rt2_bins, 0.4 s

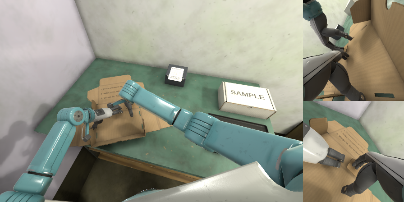R 533 -20 31, -14 1 -99, 99 -4 -14, 70, tips 15 4 124, 21 89 125, 4 90 126. L 511 108 -4, 21 8 -97, -43 90 -2, 96, tips 15 37 105, 21 -130 107, 4 -130 108. Base. Head -15 52. Camera 109 -19 615, 60 -16 -79, -26 -97 0

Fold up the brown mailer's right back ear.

0 125 124 162 167 134 124 0 128 113 126 127 147 125 128 143 127 128 128 128 128 128 128 0 128 128 128 129 128 128 128 128 128 128 128 128 128 128
